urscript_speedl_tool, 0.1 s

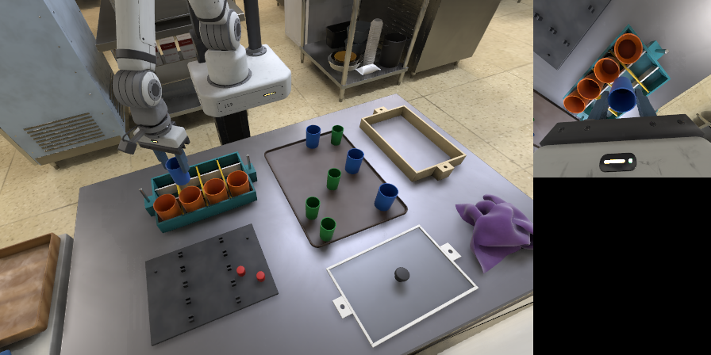R -272 498 476, 0 100 0, -95 0 31, 46. Base. Camera 649, -5 76 65, 100 7 0

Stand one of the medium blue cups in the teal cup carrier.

speedl(in_tool([0.072, 0.186, 0.067, 0.07, -0.02, -0.10]), a=5)
rq_move(178)
set_base([0.000, 0.000, 0.00])
